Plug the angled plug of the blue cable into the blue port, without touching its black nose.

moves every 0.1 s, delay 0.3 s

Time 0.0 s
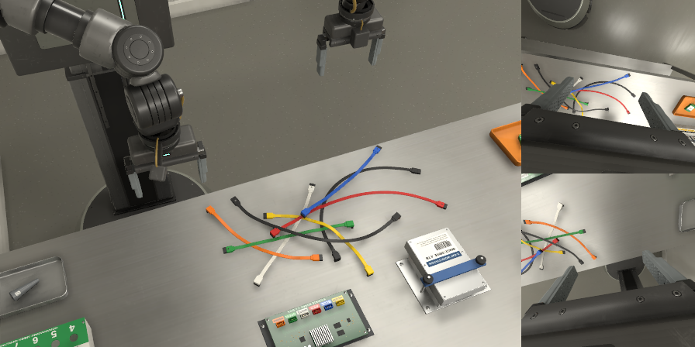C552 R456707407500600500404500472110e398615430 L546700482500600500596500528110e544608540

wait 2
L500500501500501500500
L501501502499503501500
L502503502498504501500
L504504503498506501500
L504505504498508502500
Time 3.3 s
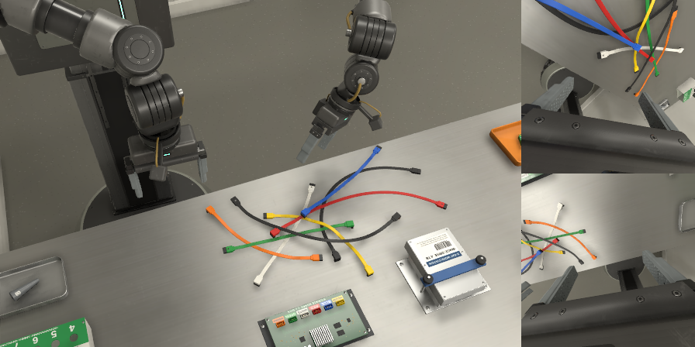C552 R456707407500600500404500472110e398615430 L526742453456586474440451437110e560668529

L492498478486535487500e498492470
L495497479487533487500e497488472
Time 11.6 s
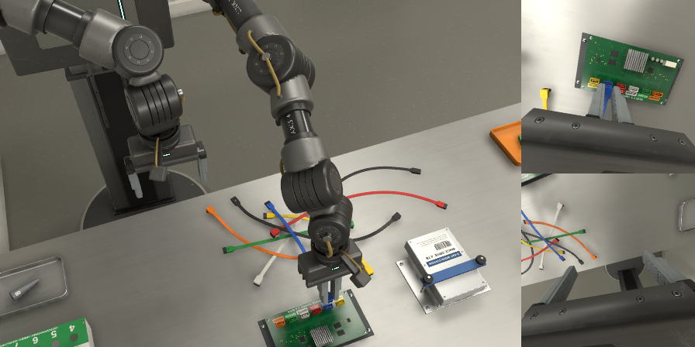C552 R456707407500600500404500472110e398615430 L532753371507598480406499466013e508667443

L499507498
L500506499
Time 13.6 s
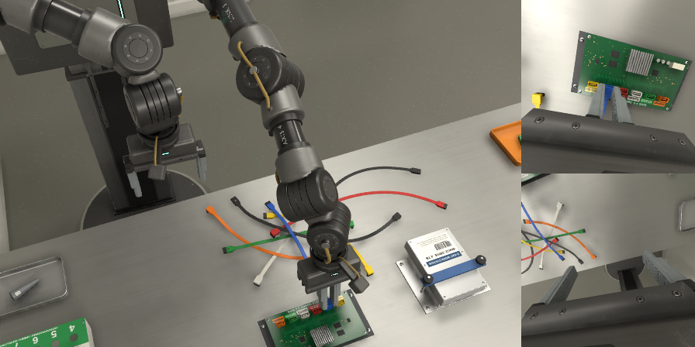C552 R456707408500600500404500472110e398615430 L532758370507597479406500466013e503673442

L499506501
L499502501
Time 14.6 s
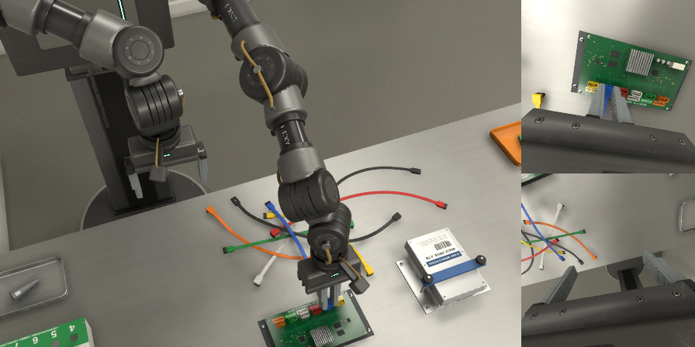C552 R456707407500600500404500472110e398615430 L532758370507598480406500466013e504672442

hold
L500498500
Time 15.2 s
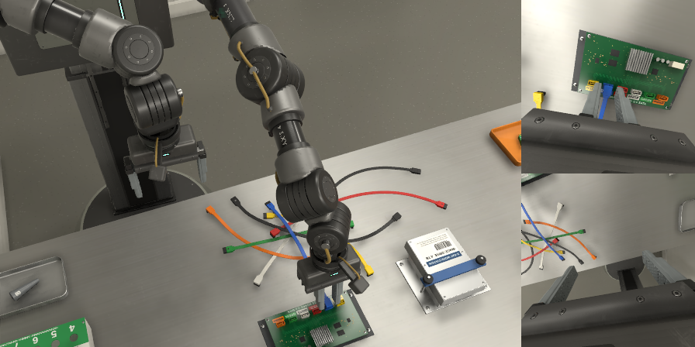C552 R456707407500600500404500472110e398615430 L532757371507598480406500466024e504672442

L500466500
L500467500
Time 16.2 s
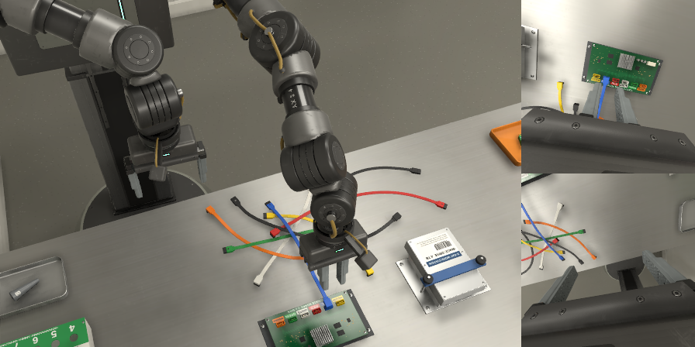C552 R456707407500600500404500472110e398615430 L532735371507598480406500466024e509655443

hold
hold
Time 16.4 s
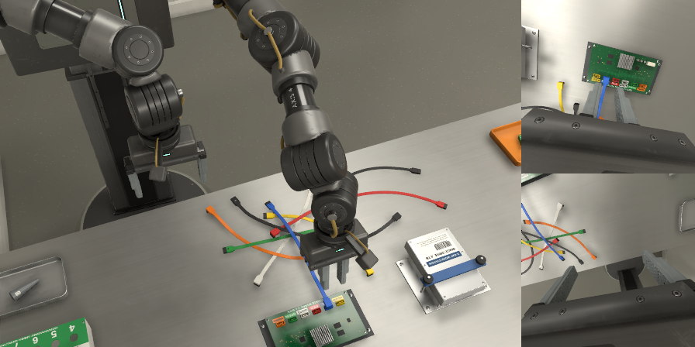C552 R456707407500600500404500472110e398615430 L532735371507598480406500466024e509655443

hold
hold
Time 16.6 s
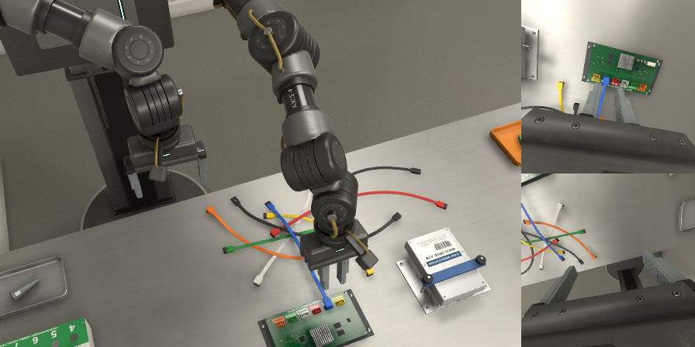C552 R456707407500600500404500472110e398615430 L532735371507598480406500466024e509655443

hold
hold
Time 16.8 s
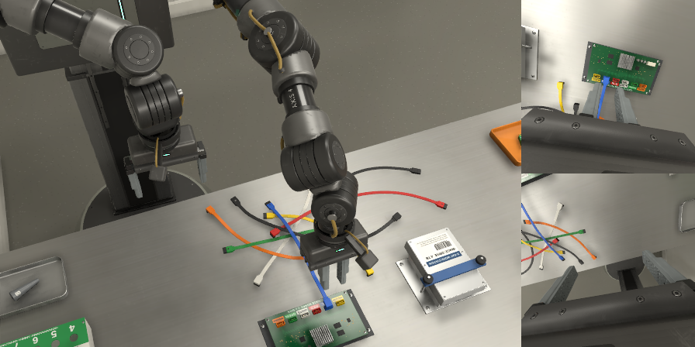C552 R456707407500600500404500472110e398615430 L532735371507598480406500466024e509655443

hold
hold
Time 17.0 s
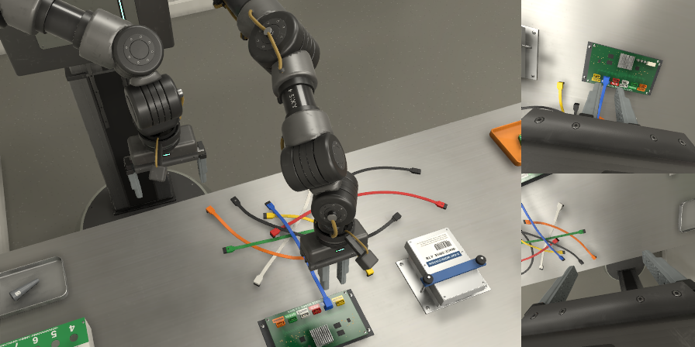C552 R456707407500600500404500472110e398615430 L532735371507598480406500466024e509655443

done
